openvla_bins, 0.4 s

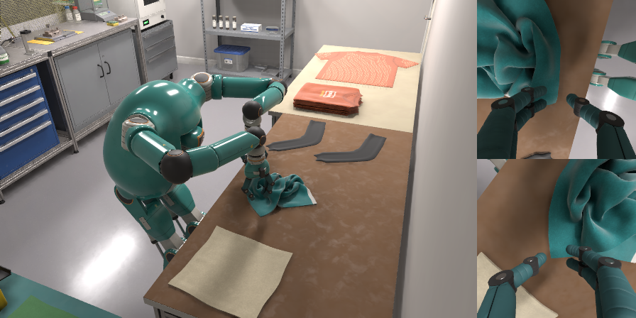R 71 126 1383, 8 83 55, 90 -29 32, 29, tips 0 -24 145, 12 23 147, -12 23 147. L 58 18 1554, 3 84 54, -95 -14 27, 29, tips 0 24 146, 12 -23 147, -12 -23 147. Base. Camera 1738, -3 -85 -53

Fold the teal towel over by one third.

130 152 142 129 131 127 60 128 128 128 128 128 128 128 128 128 130 152 140 127 128 128 60 128 128 128 128 128 128 128 128 128 128 128 128
